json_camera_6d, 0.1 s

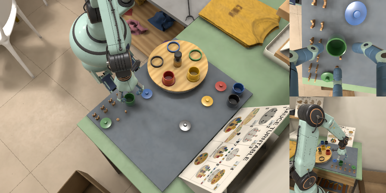R -68 -17 1206, 7 43 90, 47 78 -42, 58, tips 0 -37 147, 32 18 147, -32 18 146. Base. Camera 1171, -7 -44 -89
{"arm": {"position": [-0.068, -0.017, 1.206], "rotation": [0.882, -0.449, 0.144, 0.466, 0.781, -0.417], "gripper": 0.058, "thumb": [0.000, -0.037, 0.147], "index": [0.032, 0.018, 0.147], "middle": [-0.032, 0.018, 0.146]}, "base": [0.000, 0.000, 0.000]}

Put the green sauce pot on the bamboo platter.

{"arm": {"position": [-0.071, -0.007, 1.221], "rotation": [0.883, -0.445, 0.152, 0.465, 0.780, -0.419], "gripper": 0.058, "thumb": [0.000, -0.037, 0.146], "index": [0.032, 0.018, 0.147], "middle": [-0.032, 0.018, 0.146]}, "base": [0.000, 0.000, 0.000]}
